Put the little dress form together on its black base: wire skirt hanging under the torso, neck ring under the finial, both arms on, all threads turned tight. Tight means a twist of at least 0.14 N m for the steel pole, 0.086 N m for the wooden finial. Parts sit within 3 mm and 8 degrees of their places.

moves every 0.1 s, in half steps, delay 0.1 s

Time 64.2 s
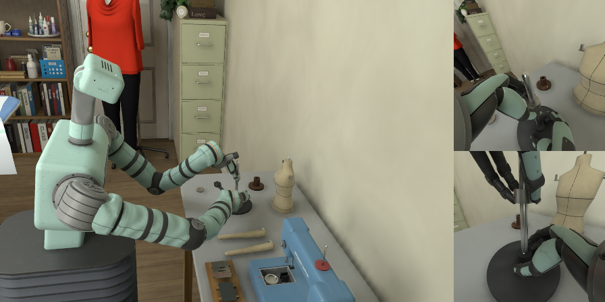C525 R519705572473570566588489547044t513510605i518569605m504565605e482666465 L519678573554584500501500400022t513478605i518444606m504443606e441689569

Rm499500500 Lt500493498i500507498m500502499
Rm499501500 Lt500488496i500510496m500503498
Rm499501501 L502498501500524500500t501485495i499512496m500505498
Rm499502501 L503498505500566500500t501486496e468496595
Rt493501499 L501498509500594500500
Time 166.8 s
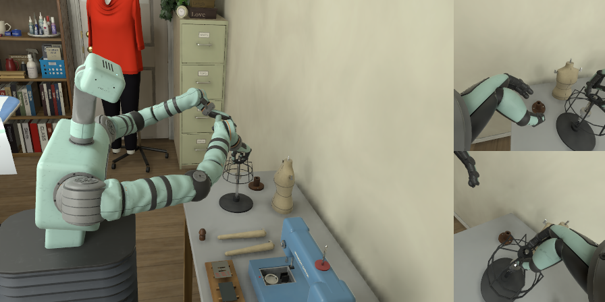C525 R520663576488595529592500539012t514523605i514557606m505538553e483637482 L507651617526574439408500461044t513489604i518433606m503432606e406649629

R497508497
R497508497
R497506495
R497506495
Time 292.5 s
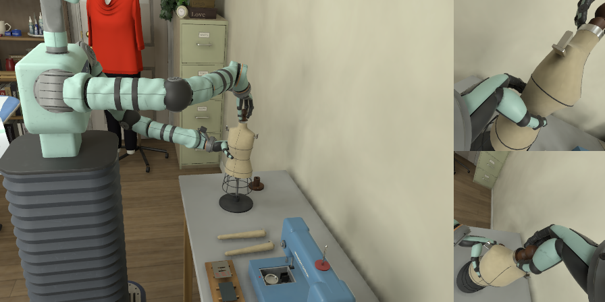C525 R521617577500600500549500587026t512520604i518559605m503558605e468574496 L519657577556517419418501443056t512495604i517426605m504426605e405642617

R498498499500432500500
R498498499500450500500
R496496501500458500500
R496496499498460499500
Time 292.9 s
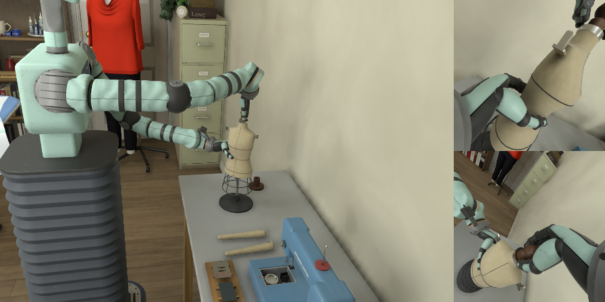C525 R521617577499600500501500600026t512520604i518559605m503558605e466578509 L519657577556517419418501443057t513495604i517426605m504426605e405642617

R494498498499468497500
R490498499501484498500
hold
R493496496498500499500
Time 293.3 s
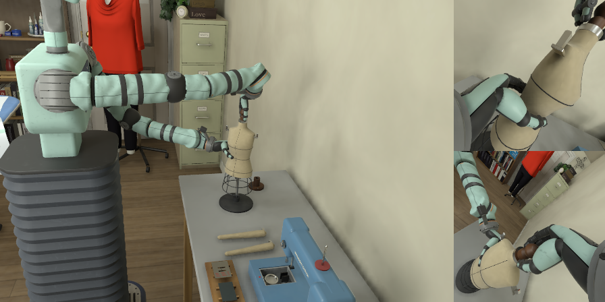C525 R521617577500600501486499599026t512520604i518559605m503558605e463576519 L519657578556517419418501443056t513495604i517426605m503426605e405642617

hold
hold
hold
hold
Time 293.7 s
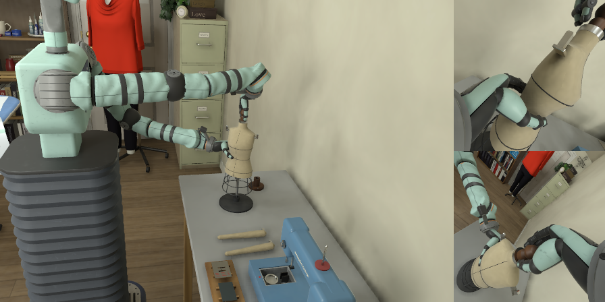C525 R521617577500600500486500599026t512520604i518559605m503558605e463575520 L519657577556517419418501443056t513495604i517426605m503426605e405642617

R493496496t501502500i500498500m500498500
R492496493500502500500t501505500i500495500m500496500
Rm500496500
Rt500504500i500495500m500495500
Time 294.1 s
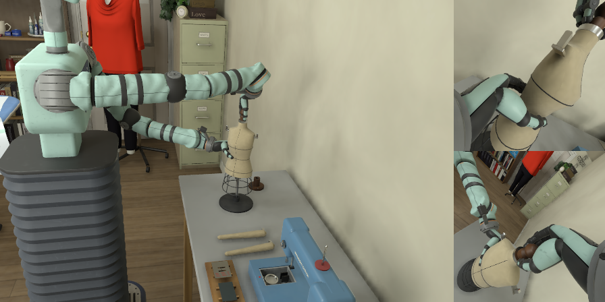C525 R521617576500600500487500599019t513523604i518555605m503555605e464576518 L519657577556517419418501443056t513495604i517426605m503426605e405642617

Rt500499500i499500500m500495500
R492496498500504500500m500495500
R494496498501520498500m500495500
R495496496501536498500t500504499i500497499m500500499
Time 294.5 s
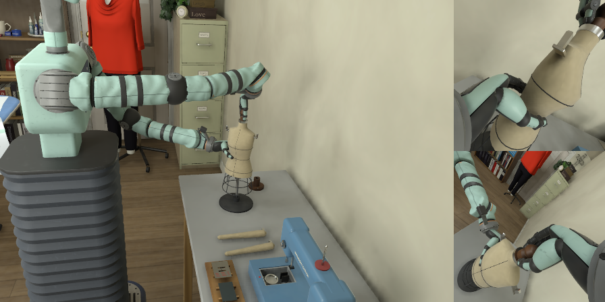C525 R521617577500600499490501600018t513522605i517555605m503551605e464576516 L519657577556517419418501443057t513495604i517426605m503426605e405642617

R494498494502544501500t501508499i500494499m500499499
R495498496502546501500t501512497i500492498m500498498e508494448
R496496501502546501500t502514496i500491497m501495498
R496496501502544501500t502514496
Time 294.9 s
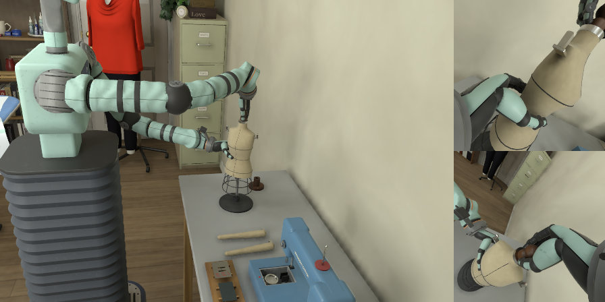C525 R521617576500600499523501597015t512524604i518553605m503551605e467578501 L519657577556517419418501443056t512495604i517426605m504426605e405642617

R496496501500544500500t503512497i500493498
R496496499500542500500i499492498
R496496499501526498500t505512497
R498496499501510498500t505512496i499491497
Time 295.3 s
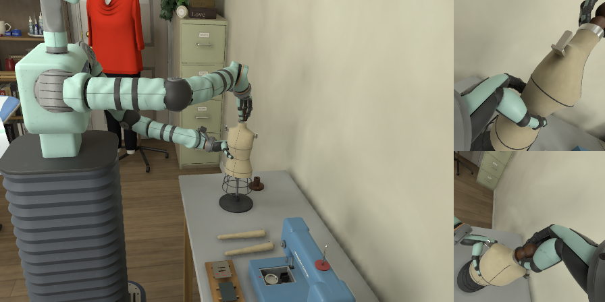C525 R521617576500600500552500585014t510525604i518553605m504550605e468574496 L519657577556517419418501443056t512495604i517426605m504426605e405642617

Rt506513496
hold
hold
hold
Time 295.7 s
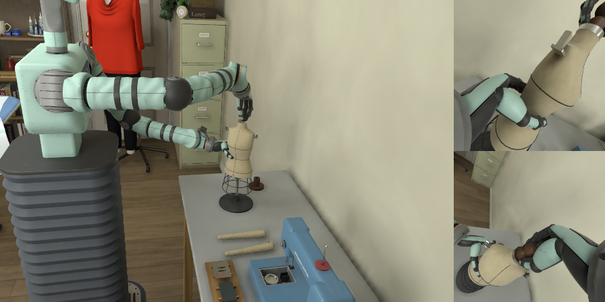C525 R521617576500600500554500584013t511525604i518553605m504550605e468573495 L519657577556517419418501443056t512495604i517426605m503426605e405642617

Rt503507498i499495498m500498499 Lt502491500i500506500m500503500
Rt499500500i500499500m500501500 Lt500501500i500501500m500501500
Rt500499500i500501500 Li500499500m500499500
R496496499t500499500i500502500m500502500 Lt500501500i500498500m500498500
Rt501498500i500502500m500503500 Lt501502500i500498500m500498500
Rt501498500i500503500m500503500 Lt501503500i500498500m500497500
Rt501492500i500508500m500511500 Lt501508500i500493500m500492500
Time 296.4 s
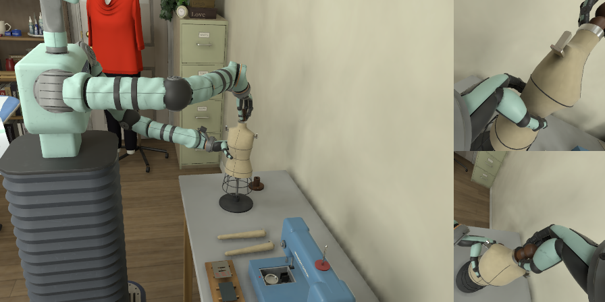C525 R521617576501600500554500584018t510523604i518555605m504552605e468573495 L519657577556517419418500443061t512498604i517424605m504424605e405642617

Rt502490500i500509500m500512500 Lt500512499i500489499m500487500
Rt502492500 Lt500510499
Rt501497500i499504500 Li501494499
Rm500502501
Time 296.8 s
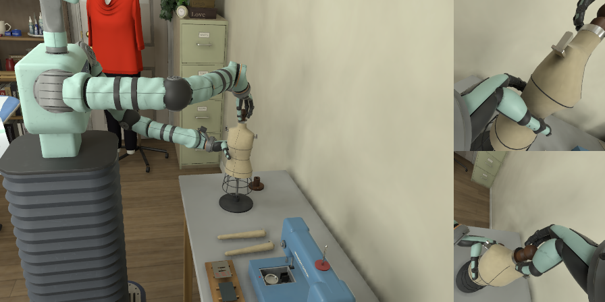C525 R521617576500600500554500584038t512513604i518564605m504564605e468573495 L519657577556517419418500443081t512510603i517413604m503411605e405642617

hold
hold
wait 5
R496486499
R496466499
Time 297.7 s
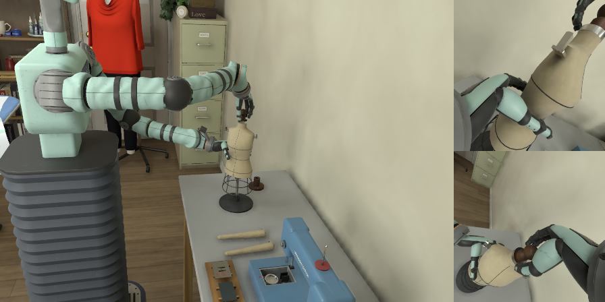C525 R521617576500600500554500584039t512513604i517566605m504566606e468573495 L519657577556517419418500443081t512511603i518411604m503410605e405642617

R496450501 L490492511
R497442501 L476488530
R496444501 L464486545
R496456501 L460486554
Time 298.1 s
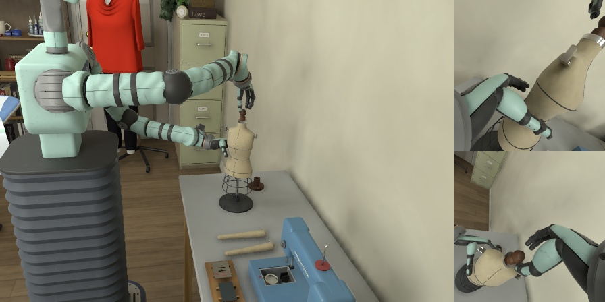C525 R521605576500600500554500584039t512513604i517566605m504566606e467567496 L515656583556518419418500443081t512511603i518411604m503410605e400644621

R496472501 L463486551
R498486499 L470488541
L479492525
hold
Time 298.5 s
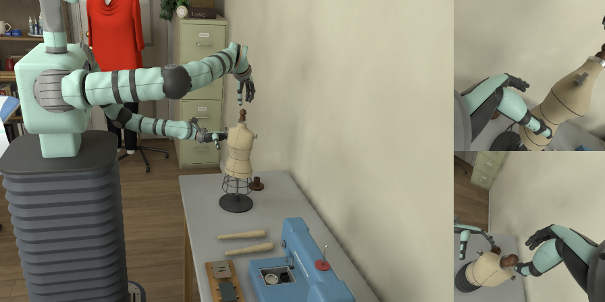C525 R520602576501600500554500584039t512513604i517566605m504566606e467566496 L509654592556518419418500443081t512511603i518411604m503410605e394645628

L498496499
hold
hold
hold
hold
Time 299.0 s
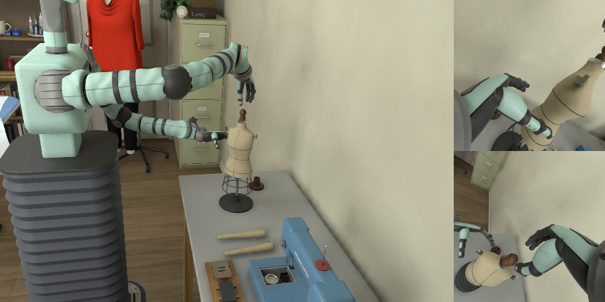C525 R521602576501600500554500584039t512513604i517566605m504566606e467566496 L509654592556517419418500443081t512511603i518411604m503410605e393645630

hold
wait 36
R496472499 L478488516t500491501i500508501m500505500
R496444499 L456480532t500486501i500513501m500511500
R496426501500500500500 L437472545t500485501i500514501m500512500
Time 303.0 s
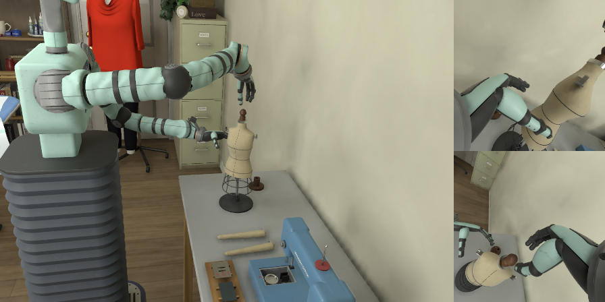C525 R521600576500600500554500584039t512513604i517566605m504566606e467565496 L507653594556517419418500443081t512509604i518413605m503411605e391646631

R496420501 L425468556t500488500i500512500m500512500
R496432501 L420466560t500489500i500511500m500512500
R496452499 L419466562t500494500i500504500m500511500
R499476497 L420466560t500495500i500504500m500505500
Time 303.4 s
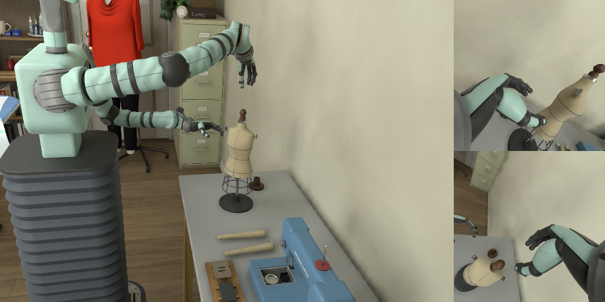C525 R520584576500600500553500584039t512513604i517566605m504566606e465557500 L490646607557518419418500443047t512490604i518432605m504429605e372645644

R499492497 L420464560t500499500i500501500m500499500
L420464560t501495500i500505500m500500499
L420464560t500499500i500501500m500502500
L423466555t500496499i500504499
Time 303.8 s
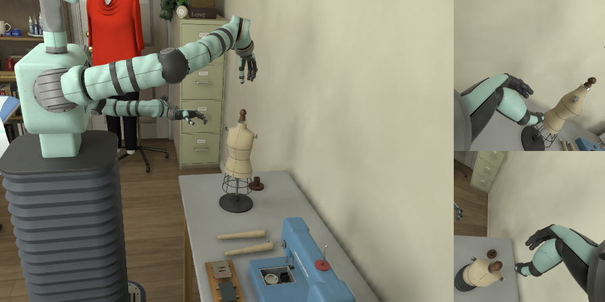C525 R521582576500600500554500584039t512513604i517566605m504566606e465556501 L475640620557518420418500443042t513487605i518434605m504431605e359639654

L432470548t500501500i500499500
L450476537
L467484523
L482490511
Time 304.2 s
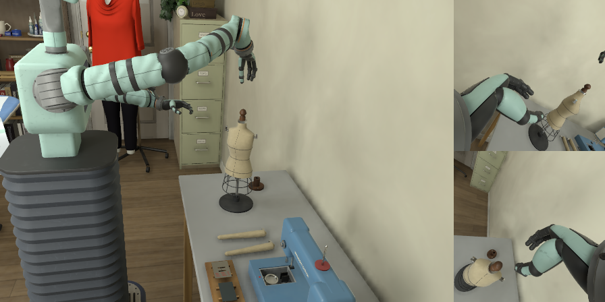C525 R520582577500600500554500584039t512513604i517566605m504566606e465556501 L460634631556518419418500443039t513486604i518435605m504434605e345624667

hold
hold
hold
hold
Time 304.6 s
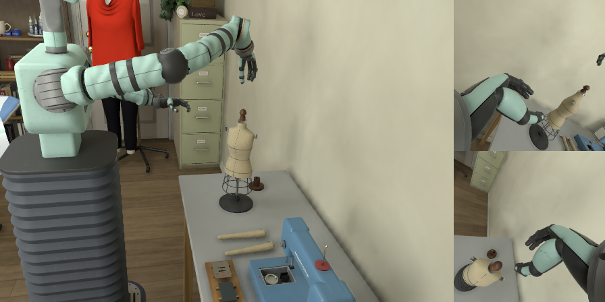C525 R521582576500600500554500584039t512513604i517566605m504566606e465556501 L458634632556517419418500443040t513487604i518434606m504434605e343620669

B500496500
B499489500
B498482500
B497475500
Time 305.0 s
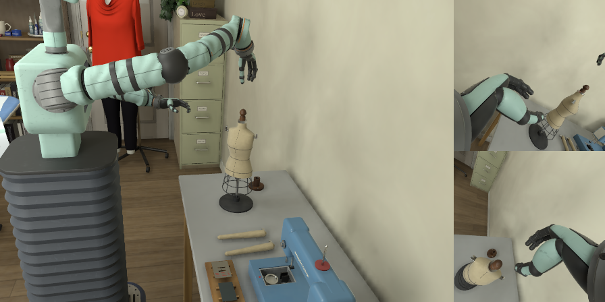C525 R521582575500600499554500584039t512513604i517566605m504566606e465556498 L458634631556517419418500443040t513487604i518434606m504434605e344620667

B496467500
B495461500
B495455500
B495449500
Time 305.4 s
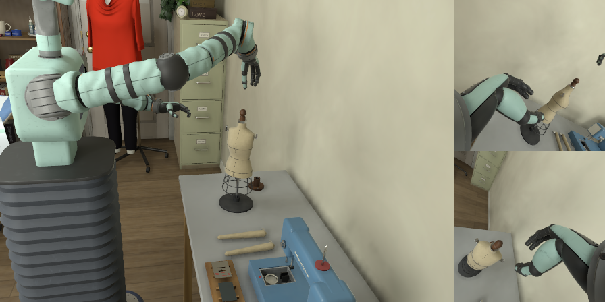C525 R523582555500600500554500584039t512513604i517566605m504566606e468556479 L461634611556517419418500443040t513487604i518434606m504434605e346620648

B494444500
B493439500
B493436500
B493433500
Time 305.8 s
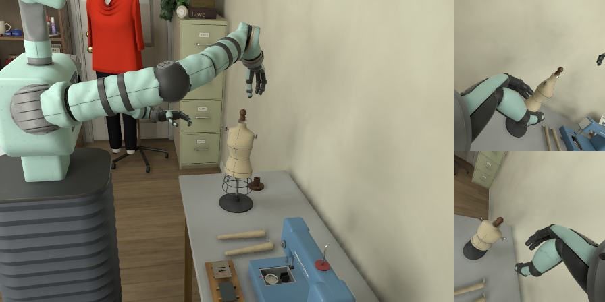C525 R526582533500600500554500584039t512513604i517566605m504566606e470556460 L463634589556517419418500443040t513487604i518434606m504434605e348620629

B493431501
B492430501
B492429500
B492430500
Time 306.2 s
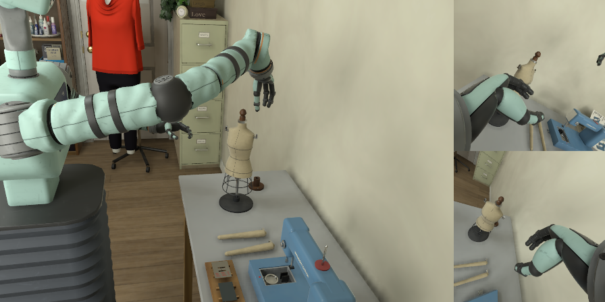C525 R529582503500600500553500585039t512513604i517566605m504566606e474556430 L467634558556517419418500443040t513487604i518434606m504434605e351620599

B492431500
B493433500
B493435500
B493440500
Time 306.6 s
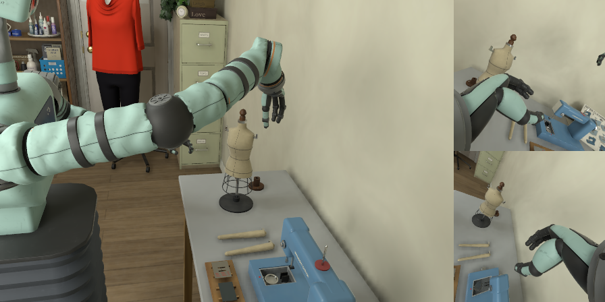C525 R533582472500600500553500585039t512513604i517566605m504566606e477556400 L471633528556517419418500443040t513487604i518434606m504434605e355619569

B494444500
B495449500
B495455500
B496461500
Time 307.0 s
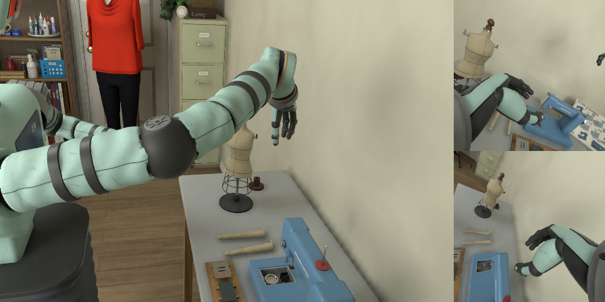C525 R536582446500600500553500585039t512513604i517566605m504566606e481556371 L474633502556517419418500443040t513487604i518434606m504434605e359619539

B497467501
B497474501
B498482500
B499489499
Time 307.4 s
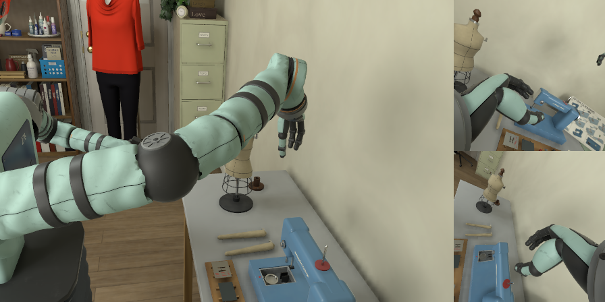C525 R538582434500600500553500585039t512513604i517566605m504566606e482556359 L475633490556518419418501443040t513487604i518434606m504434605e360619528

hold
hold
B500500500
R497500501 L497502501
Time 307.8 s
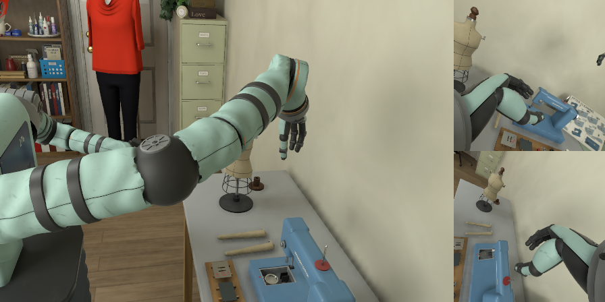C525 R538582434500600500553500585039t512513604i517566605m504566606e483556358 L476634489556517419418500443040t513487604i518434606m504434605e361619526

R498510493e503524503 L497508495e502514501
R499522491e505542504 L499518491e501528498
R500534494e507554504 L500530494e503540499
R499538497e508554502 L501538498e503538503
